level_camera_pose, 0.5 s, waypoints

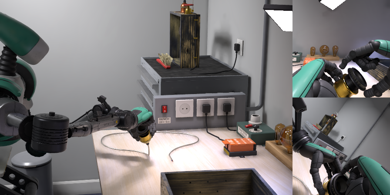R -17 535 1704, 24 79 56, 38 -61 70, 44, tips 15 6 125, 15 87 125, 6 44 74, -10 40 66, -21 39 59. L -9 565 1730, 39 57 -72, -90 39 -18, 40, tips 16 -19 124, 21 -73 125, 4 -75 125, -12 -68 122, -28 -70 109. Camera 1455, 0 24 97, 100 0 0
R496634676524579556538439570044t500500500i500500500m500500500r500500500l500500500 L498641683539557428410539482040t500500500i500500500m500500500r500500500l500500500

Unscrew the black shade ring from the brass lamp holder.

R496634676524579556580451535044t500501500 L498641683539557428410539482025t502480496i500513497m500506499
